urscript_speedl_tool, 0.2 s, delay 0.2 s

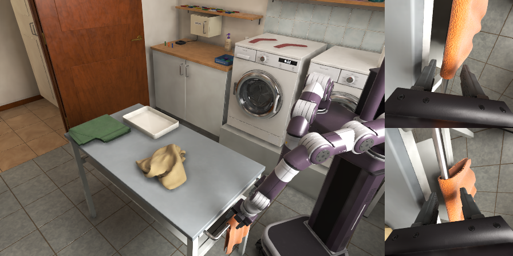R 326 948 887, -31 91 28, 68 42 -60, 45. L 200 948 743, -30 91 28, 68 41 -60, 50. Base. Camera 1727, 1 54 84, 100 -2 0

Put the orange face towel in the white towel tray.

speedl(in_tool([0.004, -0.002, 0.006, 0.00, 0.00, 0.00]), a=5) # right
rq_move(133) # right
speedl(in_tool([0.001, -0.001, 0.006, 0.00, 0.00, 0.00]), a=5) # left
rq_move(128) # left
set_base([0.000, 0.000, 0.00])
